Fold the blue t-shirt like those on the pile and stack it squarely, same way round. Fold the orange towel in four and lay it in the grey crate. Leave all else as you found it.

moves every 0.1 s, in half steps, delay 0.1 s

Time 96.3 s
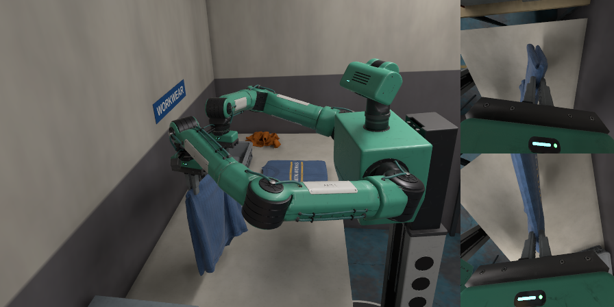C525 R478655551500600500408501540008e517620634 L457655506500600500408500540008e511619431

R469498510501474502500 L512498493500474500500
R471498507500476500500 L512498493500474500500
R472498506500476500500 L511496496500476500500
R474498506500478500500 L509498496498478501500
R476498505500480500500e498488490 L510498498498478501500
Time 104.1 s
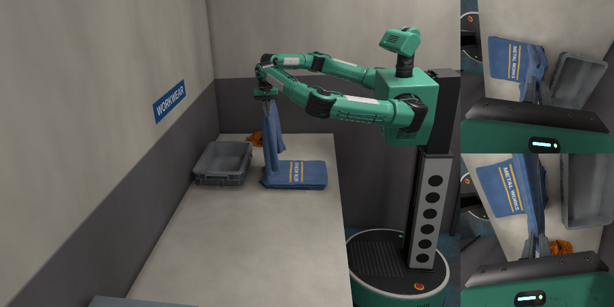C525 R538655724501600500402500518008e610619780 L529655676500600500401500517008e577619598

R471500507 L471500507
R471500507 L470500505
R466500507 L468500506e497498537
R464502508 L465502505
R464504508 L465504505
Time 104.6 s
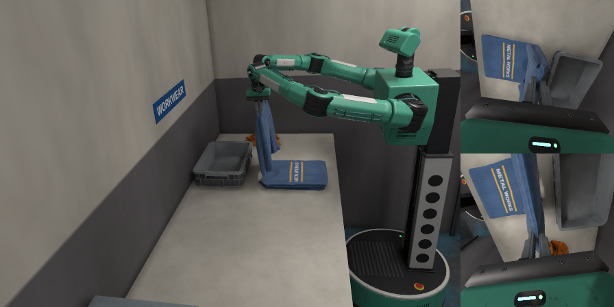C525 R529656726501600500402501518008e607620773 L519656678500600500401500517008e576619606

R466506507 L467506504
R470508505 L470506505
R474508506 L475508503
R482508503 L484510502
R490510502 L492512501
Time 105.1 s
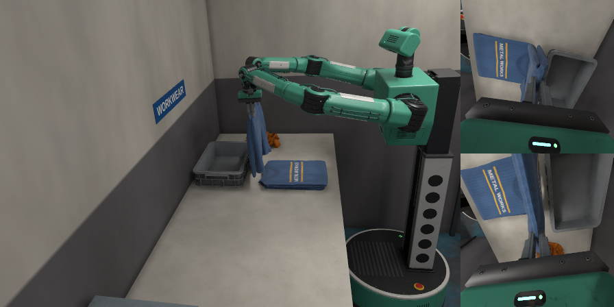C525 R519658728501600500402501518008e603621766 L510658679500600500401500517008e576621614

R494516502 L496516500
R496522501 L497522499
R500526500 L498526501
R502524499 L500524500
R503514501 L502512499
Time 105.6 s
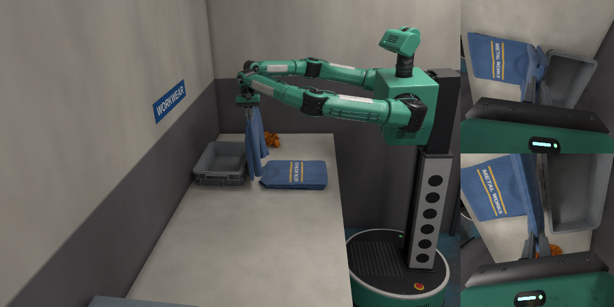C525 R517664728500600500402500518008e603625766 L508665680500600500402500517008e575625615

R504504500 L506502498
R514504499501500502500 L514504497501502502500
R522510496501500504500 L522510496501502504500e497500482
R526514496500500504500 L526514494500500504500e499506475
R528516495500500504500 L528516494500498504500e500508472
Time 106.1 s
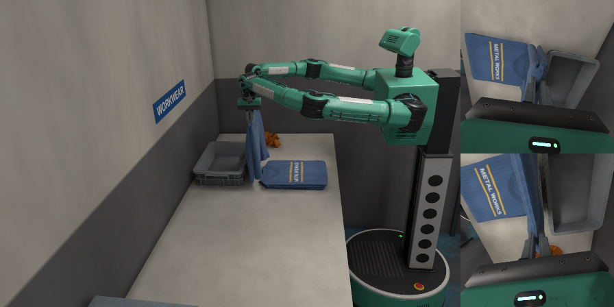C525 R520668727498600501402498518008e604626771 L511668679498600500402498518008e575625609

R530518495502500506500 L530520495501500504500
R532520494502500506500 L530518495502500506500
R532518494500500504500 L532518494500500506500
R532518494500500504500 L534520493500500504500
R533520496500500506500 L532520494502500506500
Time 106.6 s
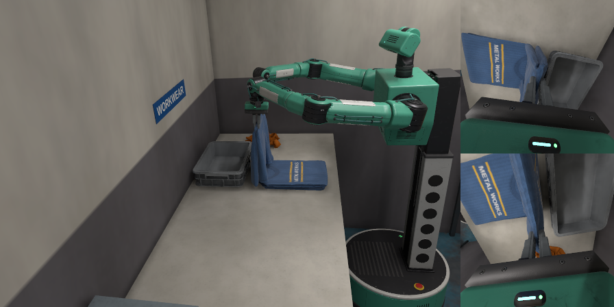C525 R527673726493600501402493518008e608628780 L519673678493600501402493518008e575627599

R535522495502500506500 L532520494502500506500
R534520493502500506500 L533520496500500506500
R532518494 L532520494500500504500
R532518494500500504500 L532520494501500504500
R532520494500500506500 L532520494502500506500
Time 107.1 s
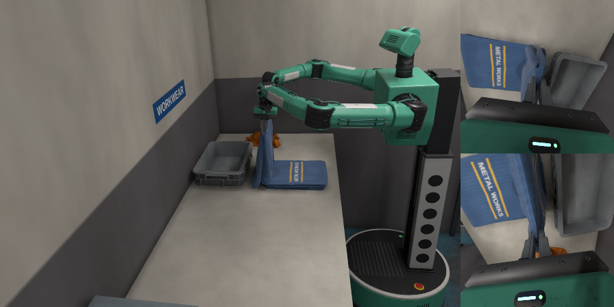C525 R536679725488599503402488518008e612631787 L527679676488599502402488518008e576630590

R530518495502500506500 L530518495500500506500
R528516495501500504500 L528514494500500504500e503502486
R526514496500500504500 L526514494501500504500e503502486
R523512498500500504500 L522512496501500504500
R516508498 L514506499
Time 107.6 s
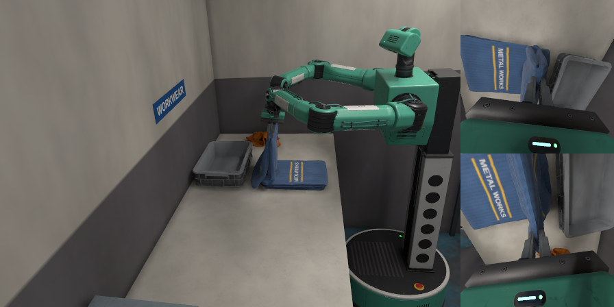C525 R543684723483599503403483518008e615633792 L534685675484599503403483518008e577631585

hold
R502498499
hold
L504498499
hold
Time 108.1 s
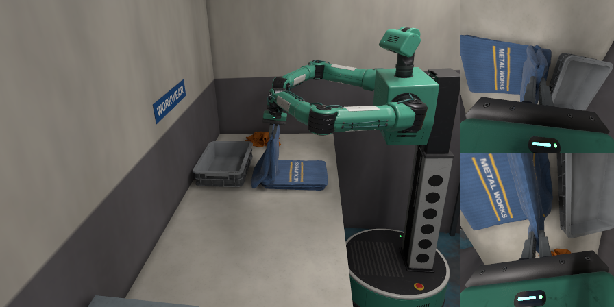C525 R544685723483599503403483518008e615633792 L535685675483599503403483518008e577632585

hold
R500498500 L502498499
hold
hold
hold
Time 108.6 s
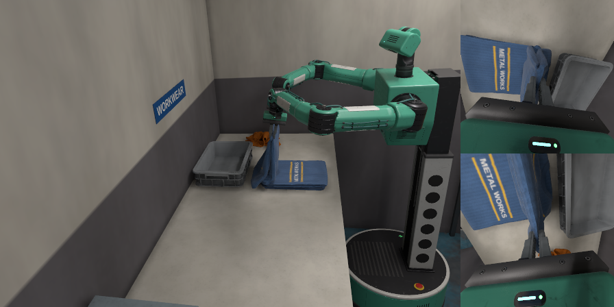C525 R544685723483599503403483518008e615633792 L535685675484599503403483518008e577632585

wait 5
R510496498501500502500 L510498498501500502500
R518496497501500504500e503492503 L516498496500500504500
R523498498501500504500 L522498496500500504500
R523498498501500504500 L524498495501498504500
R524498495501500504500 L522498496501498504500
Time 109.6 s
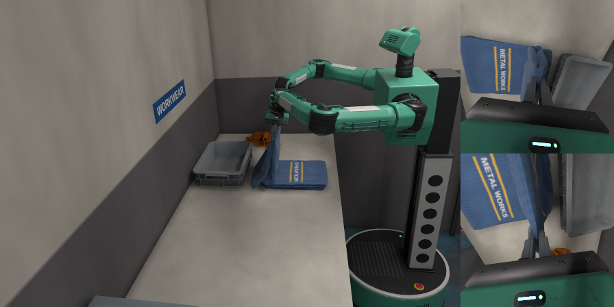C525 R547685723481598504403481518008e617632794 L538685674481598504403481518008e578631582

R524498495500500504500 L524500495500500504500
R526500494500500504500 L526500494500500504500
R526500496501500504500 L526500496501500504500
R526500496501500504500 L526500496501500504500
R526502496 L526502494501500504500
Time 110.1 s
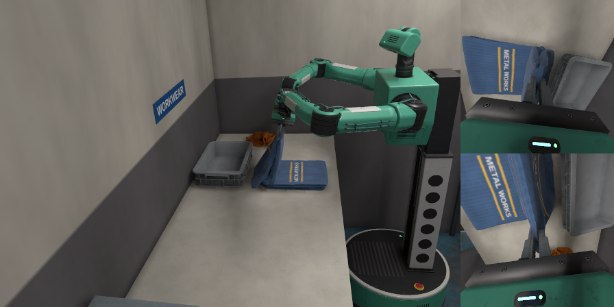C525 R553686722477597505404477518008e619631797 L545686673478597505404477517008e579632579

R526502494501500502500 L524502495500500504500
R524502495501500504500 L525502497500500504500
R525502497 L525502497501500504500e502498495
R523502498500500504500 L522504496501500504500e503496492
R522504496 L520502496
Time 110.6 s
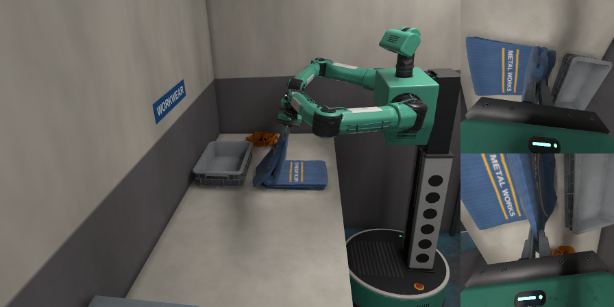C525 R559687720475597505405474517008e621632799 L551687672474597505405474517008e580631576

R520504496501500502500 L518502497
L512500497501500502500
hold
hold
hold
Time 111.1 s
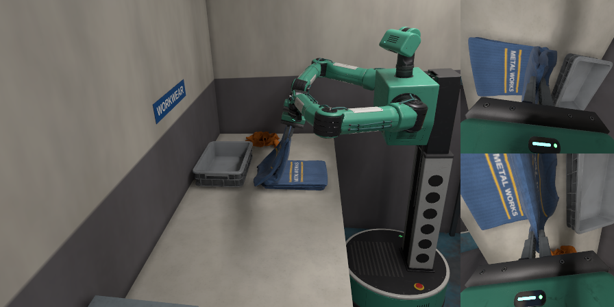C525 R562688720473596505405473517008e621632800 L553688671473596506405473517008e580631575

hold
hold
L500498500
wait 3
R514502497501500504500 L514504499499500503500
R526508496 L526508496500500504500
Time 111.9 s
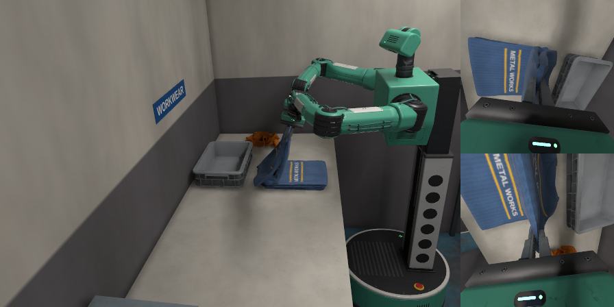C525 R562688720473596505405473517008e621632800 L553688672473596506405472517008e580631576

R533512496501500504500 L532510494501500504500
R534512493500500504500 L532512494502500506500
R534514493500500504500 L534516493500500506500
R535516495502500506500 L536518492500500504500
R536518494502500506500e501506502 L536518494500500504500
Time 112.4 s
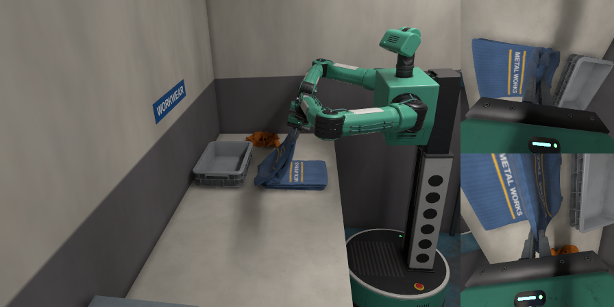C525 R571692718469595506407468517008e623634802 L562692670469595506407468517008e581633573

R536520492502500506500e501504504 L536520494502500506500
R536522492500500506500 L536522494502500506500
R536522492500500504500 L534522493500500506500
R535522495501500504500 L532522494500500506500
R535524495502500506500 L535526495500500506500
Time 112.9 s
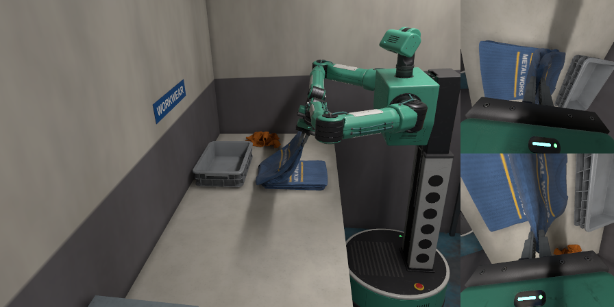C525 R580698717464593507408464517008e623636802 L571698668464593507409463517007e581637572

R534526493500500506500 L532526494500500506500e498510505
R532526494500500506500 L530526495502500506500
R528526495502500506500 L530526495502500506500
R528526495502500506500 L528526495500500504500
R528526494 L526526496500500504500
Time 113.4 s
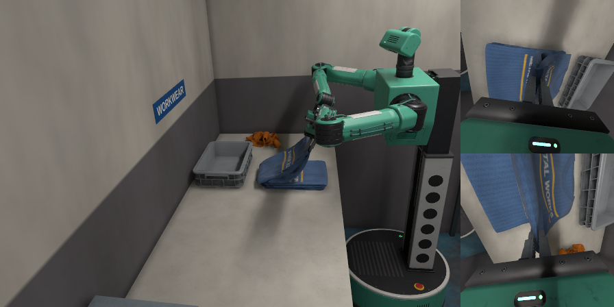C525 R588706715459591508411458516008e622642802 L579706667459591508411458516007e580641573

R524524495500500504500 L525526497502500506500
R522524496502500506500 L522524496502500506500
R520522496501500504500 L520520496500500504500
R512512497 L512510497
R506502500
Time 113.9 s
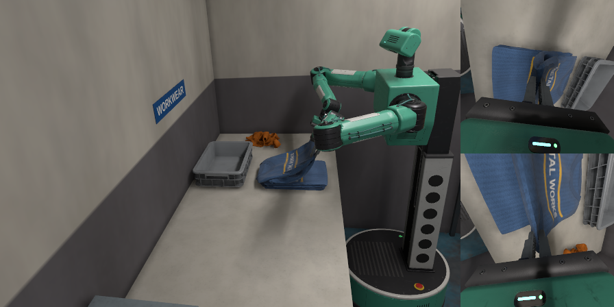C525 R593713714456589509412455516008e621646801 L585713666456589509412455516007e579645575

R503498501501500502500 L502500499
hold
hold
hold
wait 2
R510504498e497498499 L510504498501500502500e501500502
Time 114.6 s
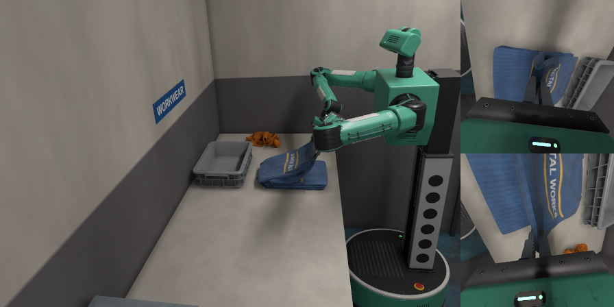C525 R593713714455589509412455516008e621646801 L585713666456589509412455516007e579645575

R516512496501500502500 L516512498501500504500
R520518496501500504500 L520518496501500504500
R522520496500500504500 L520520496500500504500
R522522496500500504500 L522522496500500504500
R523524498502500506500 L522524496502500506500
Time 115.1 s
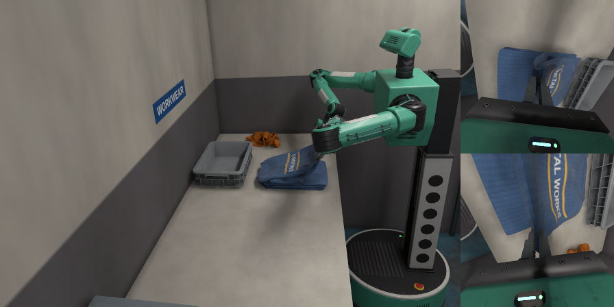C525 R598718713453588509414452516008e620650799 L589718665453588509414452516007e579649577

R522524496502500506500 L522526496502500506500
R522526496501500504500 L522526496500500504500
R520526496501500504500 L520526496500500504500
R520526496500500504500 L520526496500500506500
R520528496500500506500 L520528496502500506500
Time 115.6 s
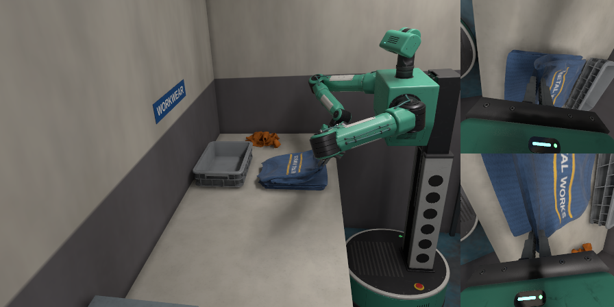C525 R603725712449586510416448515008e619658796 L594726664449585510416448515007e578657580

R520528496502500506500 L518528497502500506500
R518526497502500506500 L517528495500500506500
R516526498502500506500 L516526496500500506500
R514526499500500506500e498518490 L516526498
R514526497500500504500 L514526499501500504500
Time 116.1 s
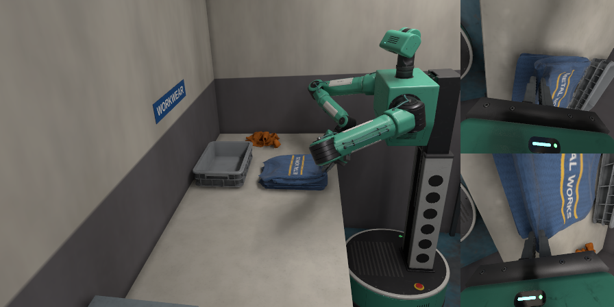C525 R607733712445583511419444515008e618665793 L598734663445583511418444515007e579665582

R512524497501500504500 L512524497500500506500
R512520497501500504500 L510520498500500506500
R508510499 L506510498
L504502499
hold
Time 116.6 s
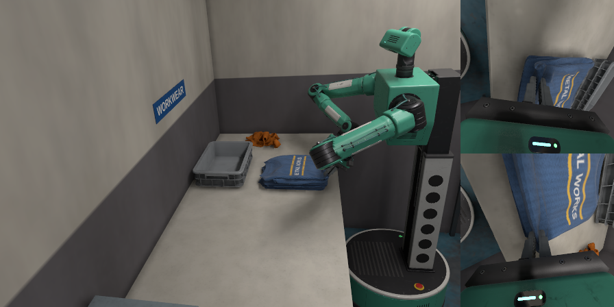C525 R609738711443581512420442514008e617669791 L600738663442581512420441514007e580669584

hold
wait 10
R502498499501500502509 L502498499500500500509
hold
hold
hold
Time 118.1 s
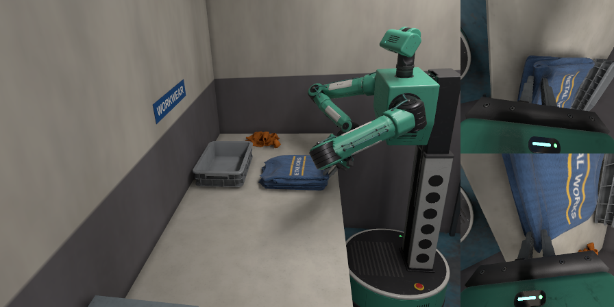C525 R609738711442581512421441514017e617669791 L600738663443581512420441515016e580669584

R503500501500500500510 L503498501500500500510
R504498500
R508492499499500498500 L506494500
R516482496497500493500 L516484496500500494500
R522474496497500488503 L524476495497500488503e497482497
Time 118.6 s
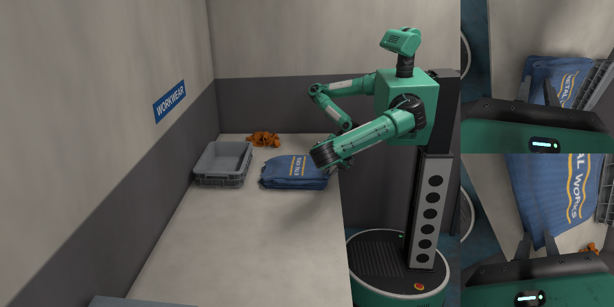C525 R611736711444582511419443515027e618668792 L602736663444582511419443515026e580668584

R524470495499500486500 L525472497497500486500e495476498
R517468495498500484500 L518468497499500486500
R506464498496500484500 L510464498498498484500
R498460501495500483503 L500462500496498484503
R490454502496500480500 L490460502495500483500
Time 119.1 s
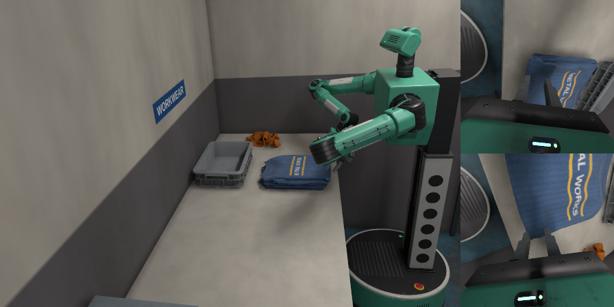C525 R614727710458590508411457516033e618661795 L605728662456590508412456516032e579661581

R484452504496500480500 L486458503497500482500
R482454503496500480500 L482456503496500480500
R480456504496500480503 L480456504496500480503
R476462505495500483500 L476460505497500482500
R475466508496500484500 L476466505498500484500e504466483
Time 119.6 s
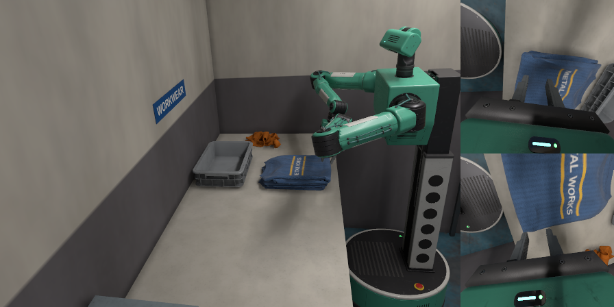C525 R608715712475597505405475517036e622649801 L599717663474596505405473517035e580650575

R477470511497500486500 L474468504499500486500
R474472515498500490500 L472470505497500488500
R473474519498500490500 L470472505497500488500
R471474524498500490503 L468474506498500490503
R470478529498500490500e521482520 L465476505498500490500e500494496
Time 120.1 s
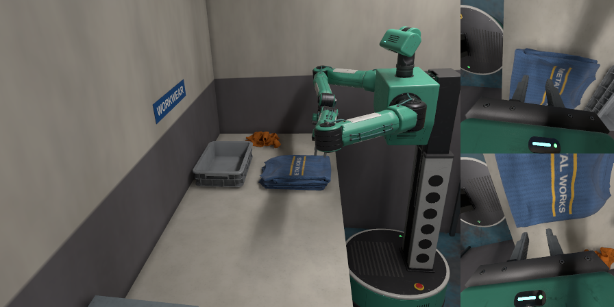C525 R599707717488599503402487518039e627644806 L590708665486599503403486518038e580644572

R471480531498500490500 L464478506498500490500
R469482531499500492500 L463480504498500490500
R469484531499500492500 L463482504498500490500
R470488533497500493500 L463486504499500492500e498488507
R471490535497500493500 L464488506499500492500
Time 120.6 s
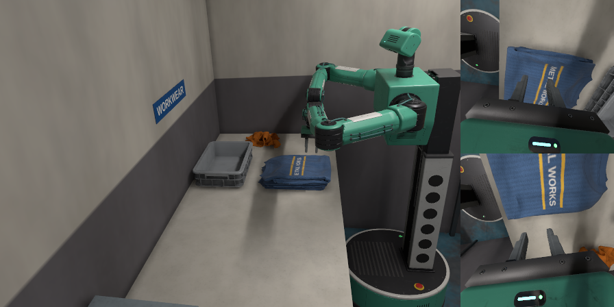C525 R591703726496600500402496518039e632642811 L579704666496600501402496518038e580642573

R474492532499500492500 L465490505499500492500
R478494526500500494500 L469492503498500494500
R488498513
L498498501500500500500
R502498499
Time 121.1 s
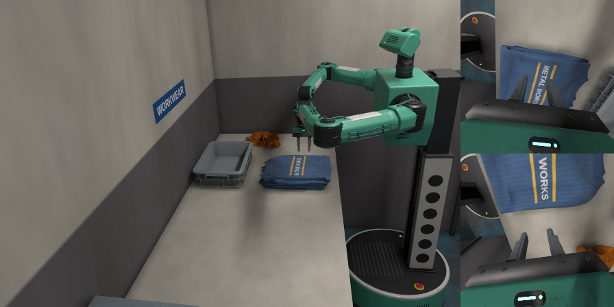C525 R586703731500600500402500518039e634642812 L574703667500600500402500518038e580641574

hold
B501502500
B506509499
B514520497
L497500493 B522532496
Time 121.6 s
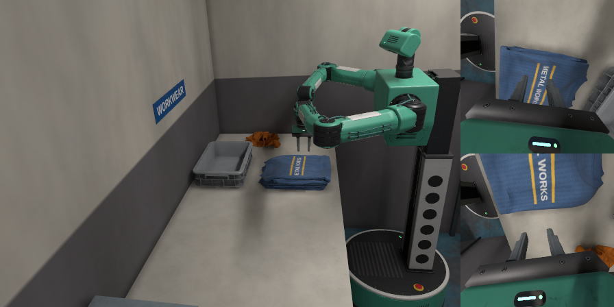C525 R584702729500600499402500518039e631642809 L571702665499600499402499519038e576641571

B528542496
B531547495
B531547495
B528543495
B524535496
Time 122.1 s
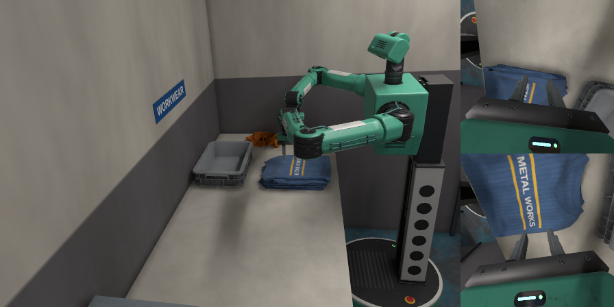C525 R564703709500600500402500520039e613642789 L550703645500600500402500520038e554641552

B517524497
B508512499
hold
hold
hold
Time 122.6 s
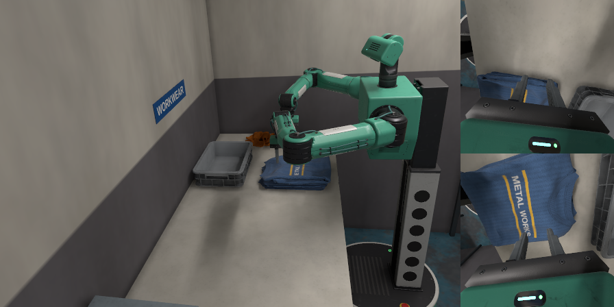C525 R559702704500600500402500520039e609642784 L545702641500600500402500521038e548641548

hold
hold
hold
hold
hold
